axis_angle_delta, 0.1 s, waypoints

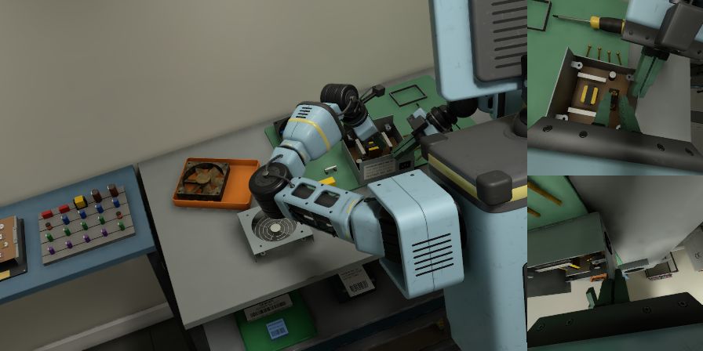R 481 68 92, 3 80 -60, -100 3 0, 2. L 524 100 111, -1 -50 -87, -100 3 0, 16. Base. Camera -571 575 1235, 69 -10 -71, -27 -96 -13

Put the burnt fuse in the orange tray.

right position: 0.0 0.0 -0.8; rotation: -0.18 0.18 0.97 0.8; gripper: 0.0
left position: 0.1 -0.4 -1.1; rotation: -0.93 -0.35 0.07 0.2
base: 0.0 0.0 0.0
